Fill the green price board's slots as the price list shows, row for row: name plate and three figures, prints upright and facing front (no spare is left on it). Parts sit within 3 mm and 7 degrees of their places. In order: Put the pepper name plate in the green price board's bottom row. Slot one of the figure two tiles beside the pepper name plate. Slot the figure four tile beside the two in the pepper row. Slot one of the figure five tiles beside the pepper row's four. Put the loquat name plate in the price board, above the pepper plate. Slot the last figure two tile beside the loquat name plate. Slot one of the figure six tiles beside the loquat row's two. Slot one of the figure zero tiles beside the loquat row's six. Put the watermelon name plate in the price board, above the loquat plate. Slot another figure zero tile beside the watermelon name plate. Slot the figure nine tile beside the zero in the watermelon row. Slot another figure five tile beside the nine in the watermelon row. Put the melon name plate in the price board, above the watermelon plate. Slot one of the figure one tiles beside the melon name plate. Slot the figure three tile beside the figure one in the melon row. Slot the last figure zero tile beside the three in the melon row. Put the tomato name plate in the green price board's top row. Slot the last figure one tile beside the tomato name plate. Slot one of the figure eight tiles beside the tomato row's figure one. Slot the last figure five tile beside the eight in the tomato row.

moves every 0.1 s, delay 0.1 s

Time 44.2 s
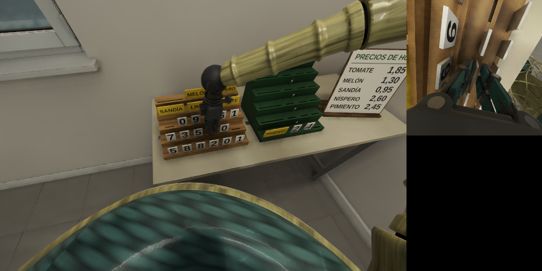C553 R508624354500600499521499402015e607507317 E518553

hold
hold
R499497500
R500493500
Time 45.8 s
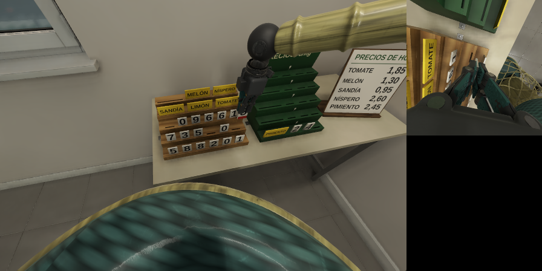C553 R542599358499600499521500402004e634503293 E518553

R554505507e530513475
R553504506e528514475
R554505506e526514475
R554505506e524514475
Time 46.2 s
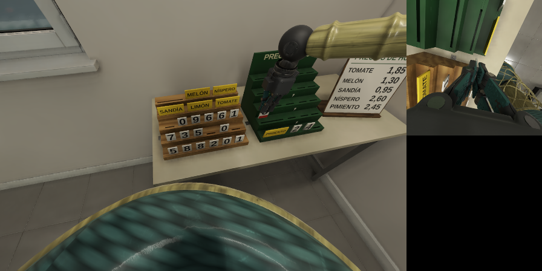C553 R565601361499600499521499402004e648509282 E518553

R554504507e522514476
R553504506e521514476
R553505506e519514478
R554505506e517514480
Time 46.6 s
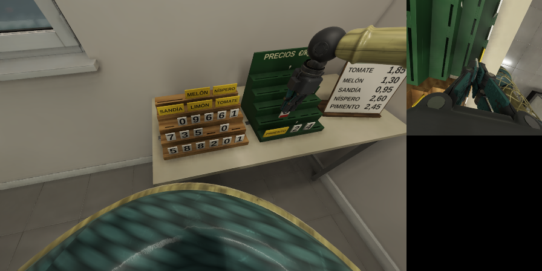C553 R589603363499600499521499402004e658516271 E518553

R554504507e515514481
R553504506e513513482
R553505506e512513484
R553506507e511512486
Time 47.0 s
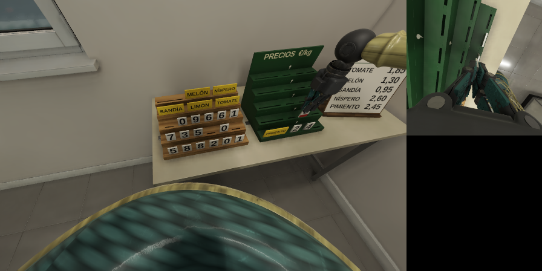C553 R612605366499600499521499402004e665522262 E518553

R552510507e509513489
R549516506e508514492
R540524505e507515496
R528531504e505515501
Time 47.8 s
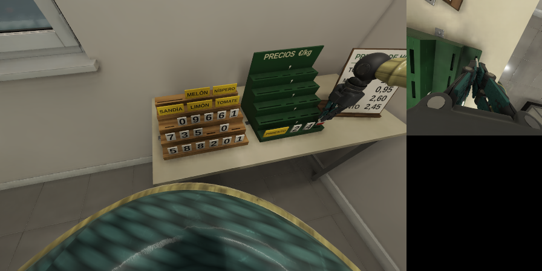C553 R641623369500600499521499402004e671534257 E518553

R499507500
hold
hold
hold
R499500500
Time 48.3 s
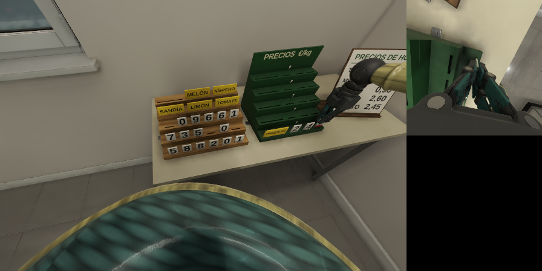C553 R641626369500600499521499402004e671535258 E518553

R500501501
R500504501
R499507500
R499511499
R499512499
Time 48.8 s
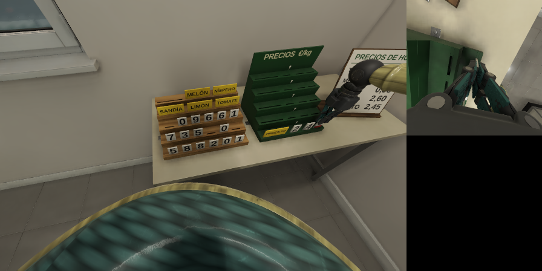C553 R641628369500600499521499402004e671536259 E518553

R499507500
hold
R500499500
hold
hold
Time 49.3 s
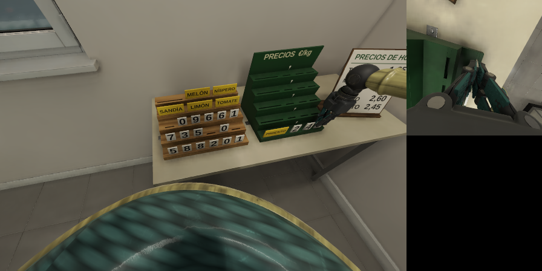C553 R641631369500600499521499402004e671537259 E518553

hold
R499499500500500499514
hold
R499500500500500500500
hold
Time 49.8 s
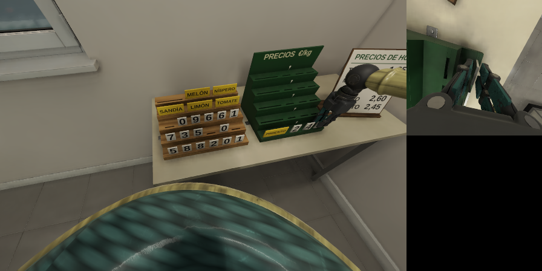C553 R641631369501600499521499402020e671536259 E518553

R499497500
R499492500
R499483500e500497497
R498474500e500494495
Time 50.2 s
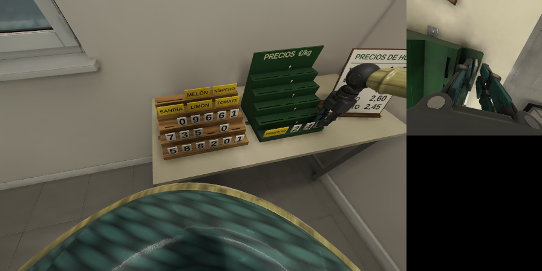C553 R641630369500600499521499402020e671536259 E518553

R490467500e498489496
R476464500
R462468500
R453476502e489483513
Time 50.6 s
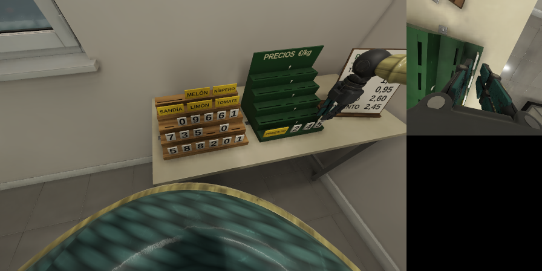C553 R636617369500600499521499402020e670531258 E518553

R448483504e487486519
R446486506e485485522
R446486507e482484525
R445487508e480484527
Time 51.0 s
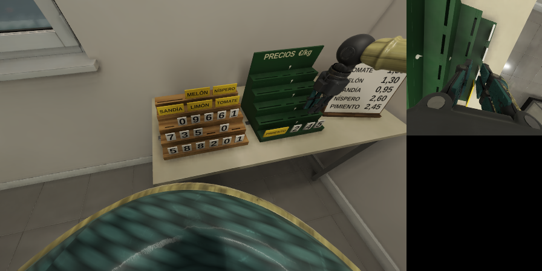C553 R612608371501600499521499402020e662522268 E518553

R446487510500500501500e479485528
R447488512e477486529
R447489512e475487529
R446488512e473487530
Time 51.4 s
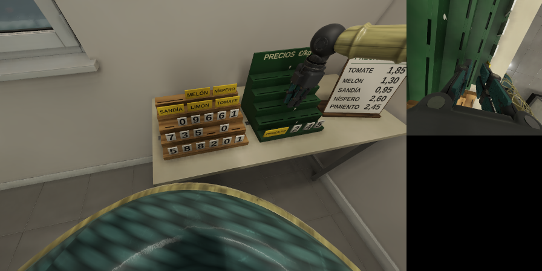C553 R592603375500600499521499402020e655517277 E518553

R447487513e472487529
R447487514e470488529
R448489515e469490529
R448488516e467490529
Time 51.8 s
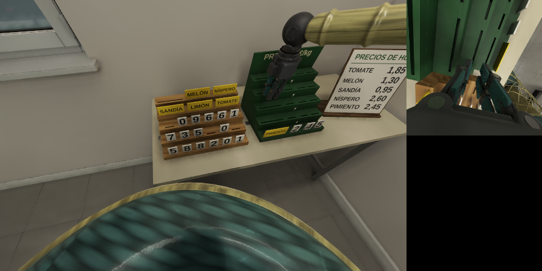C553 R569598381500600499521499402020e643511290 E518553

R448488517e465491528
R448489518e464493528
R450490519e463495527
R451492520501500501500e463497526
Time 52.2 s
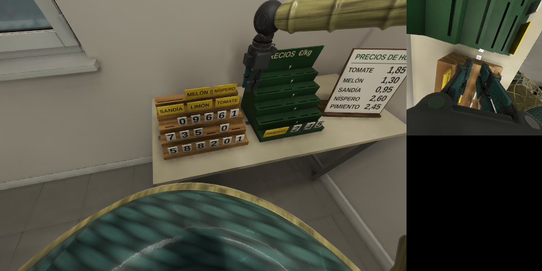C553 R546593388500600499521499402020e627508303 E518553

R455498519e465500525
R463505517e470504522
R475514512e480508517
R489522506e492510511
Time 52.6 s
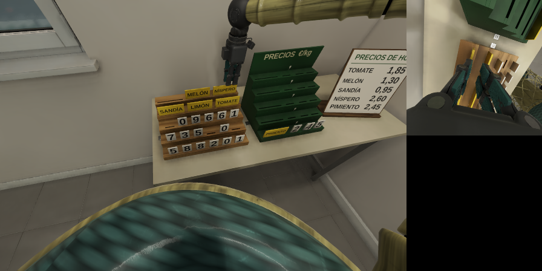C553 R527592396500600499521499402020e612508314 E518553

R498522501e499509507
R500516499e501507504
R500509500
R500503500
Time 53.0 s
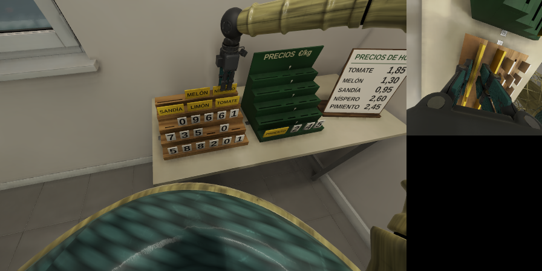C553 R524601397499600499521499402020e609511318 E518553

hold
hold
hold
R500500500500500500480
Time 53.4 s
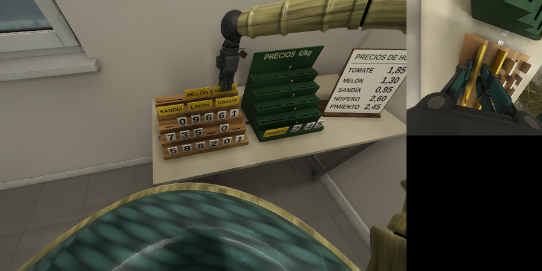C553 R524601397499600499521500402020e610512318 E518553

hold
hold
hold
R499497500
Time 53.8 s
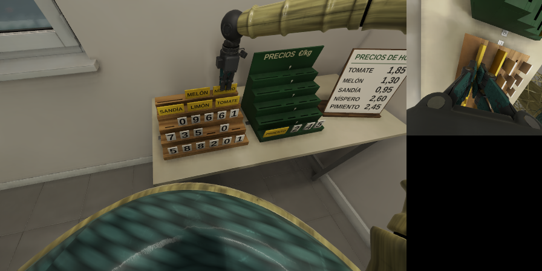C553 R524601397499600499521500402004e610512318 E518553

R499492500
R501484499
R503474499
R512470494e510489487
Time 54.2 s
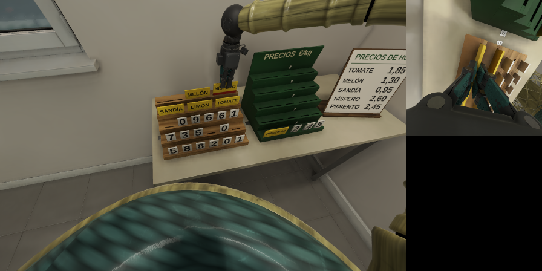C553 R525597397499600500521500402004e610510317 E518553

R525474487e522491480
R538484482e532493475
R546495478e538498472
R549504476e540502470
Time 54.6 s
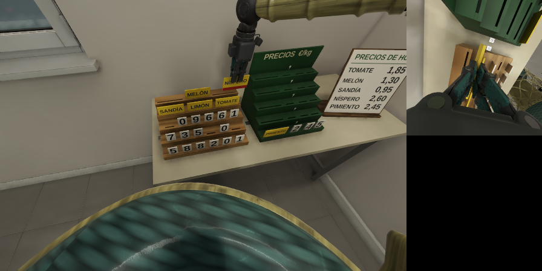C553 R537588391499600500521500402004e618506309 E518553

R549510476e539506470
R549513476e538508470
R548517476e536511471
R546521477e534512471
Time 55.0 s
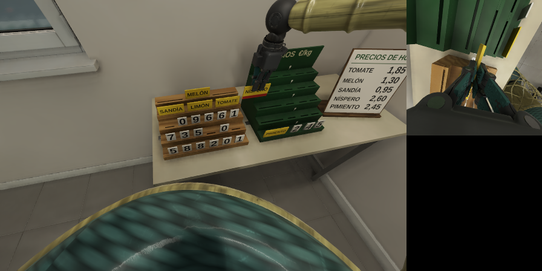C553 R558592381499600500521500402004e635508295 E518553

R545525478e532514472
R540527481e527516477
R531529485e521516483
R521530489e514515491
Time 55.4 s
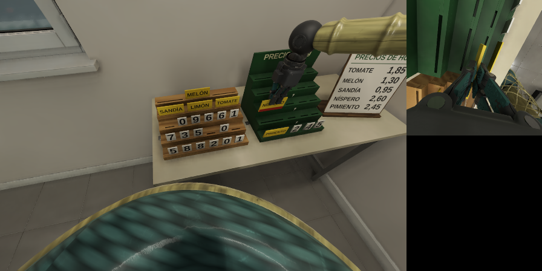C553 R576603372499600500521500402004e649514283 E518553

R511527494e508512498
R505521498e504509502
R502514499
R500507500
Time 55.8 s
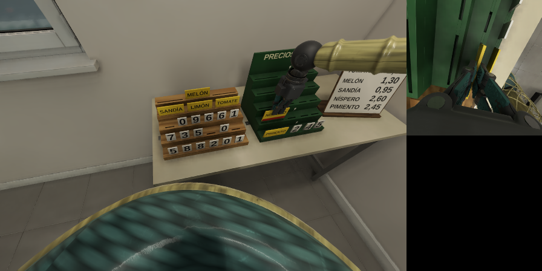C553 R581615370499600499521499402004e654520281 E518553

R499502500
hold
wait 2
R500500500499500500500
R500501500
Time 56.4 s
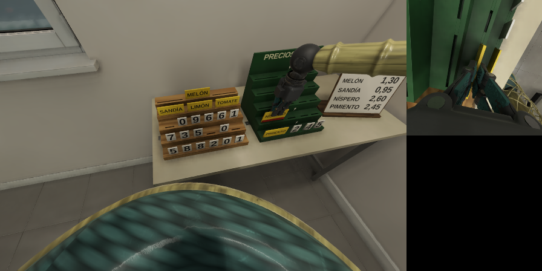C553 R581615370499600499521500402004e654520281 E518553

R500504500499500500500
R500507500
R500510500
R499512500
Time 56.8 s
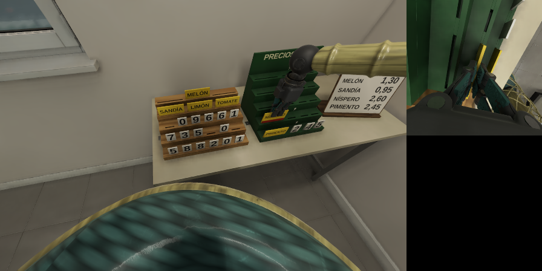C553 R581618370499600498521498402004e654521283 E518553

R499508499
hold
R500500500
hold
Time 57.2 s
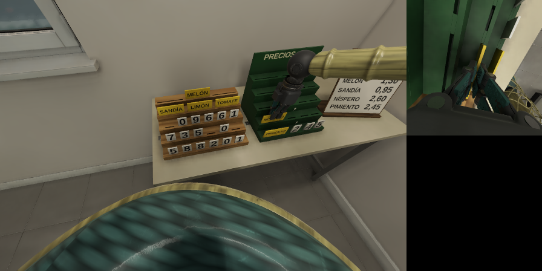C553 R581620370499600498521498402004e654522283 E518553

hold
hold
R500500500500500500514
hold
hold
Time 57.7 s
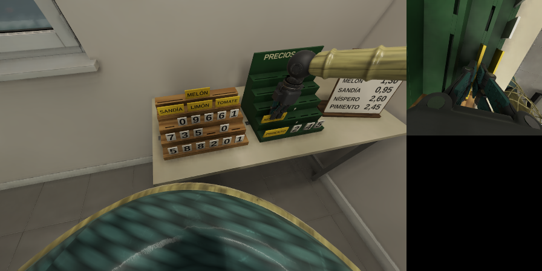C553 R581621370499600498521498402009e654522283 E518553

hold
R499497500
R499492500
R499484500e501496495
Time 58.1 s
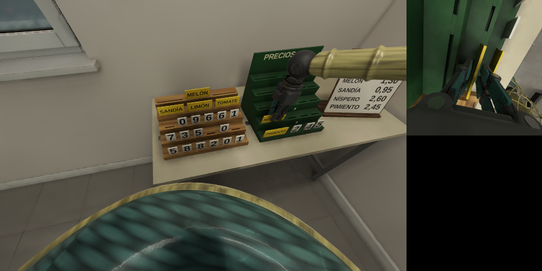C553 R581620370499600498521498402020e654522283 E518553

R497476499e500493494
R488475495e497489496
R473481490
R460491484500500500500
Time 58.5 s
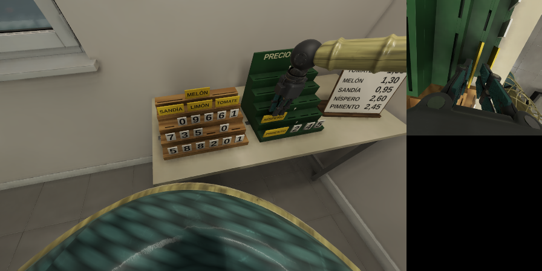C553 R579611369499600498521499402020e653518281 E518553

R452499481e483488514
R449502479e481490518
R448504479e478490520
R447505479e475489522
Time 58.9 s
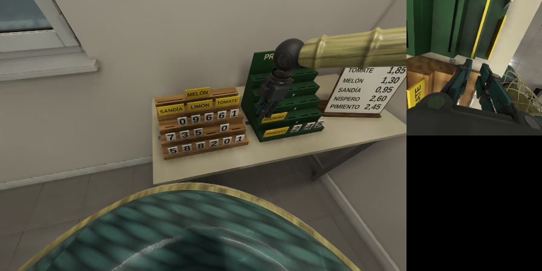C553 R560610361499600499521499402020e646513287 E518553

R447506479e473490523
R448505479e471490523
R448505479501500501500e468490523
R449507479e466491524
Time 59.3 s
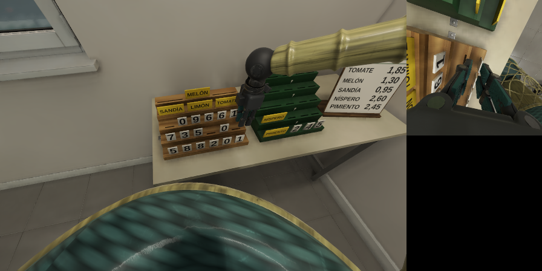C553 R538612352500600499521499402020e634507297 E518553

R448509479e463493526
R454516482e464498526
R465526486e468505526
R478532491e477511523
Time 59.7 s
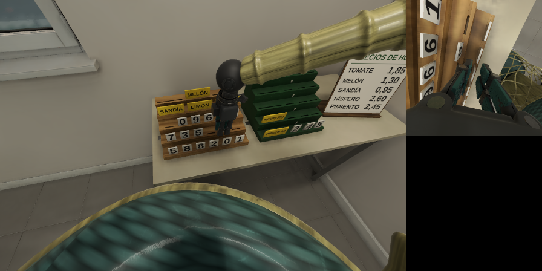C553 R517616344500600500521500402020e618504308 E518553

R491531496e487514517
R498525499e494513511
R500516500e497509507
R500509500e498505504
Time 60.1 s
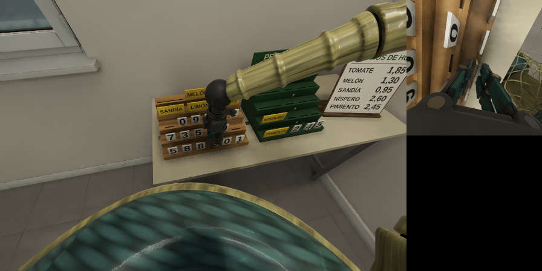C553 R511629341499600499521499402020e611509315 E518553

Re500502501
hold
hold
hold
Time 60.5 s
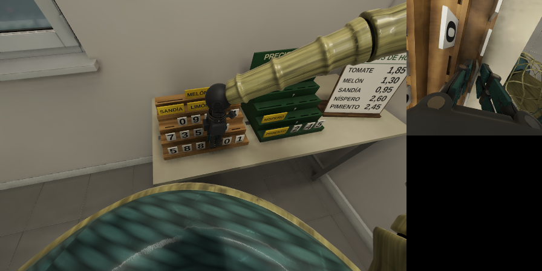C553 R511631341499600499521500402020e611510316 E518553

R500500500500500499480
hold
R499500500500500500500
hold
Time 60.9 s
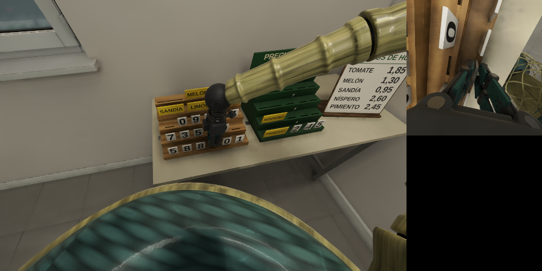C553 R511631341500600499521499402004e610510316 E518553

hold
hold
R500497500
R500492500
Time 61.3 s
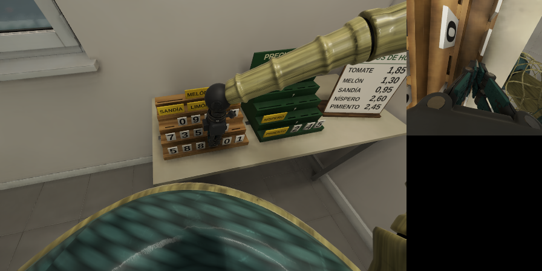C553 R511631341499600499521499402004e610510316 E518553

R500484500
R501474500e508490489
R504463501e513487483
R509454503e517484477
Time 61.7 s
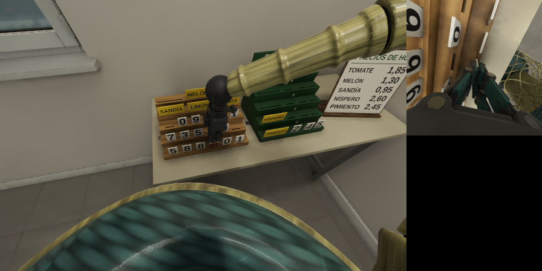C553 R511623341499600500521500402004e612507313 E518553

R519455507e524486473
R531462511e531492471
R542473515e536500471
R549484517e537506473
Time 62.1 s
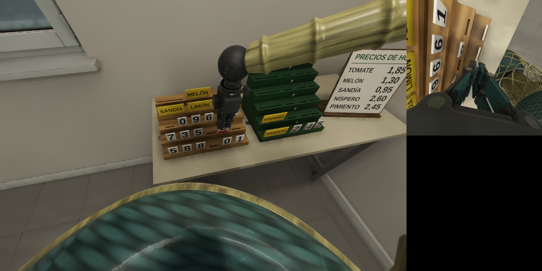C553 R524604346499600500521500402004e626501299 E518553

R552492519e535510475
R552495519e533512476
R552497519e530512477
R552497519e527512477
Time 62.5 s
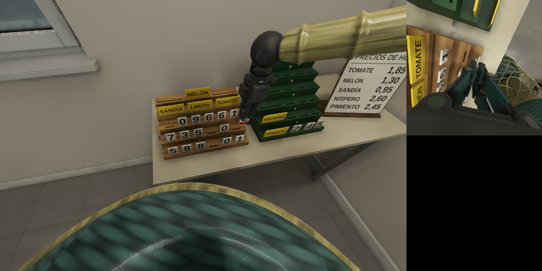C553 R543601353499600499521500402004e638505290 E518553

R553497519e525512478
R553496519e523512479
R552496519e520512481
R552497519e518512482
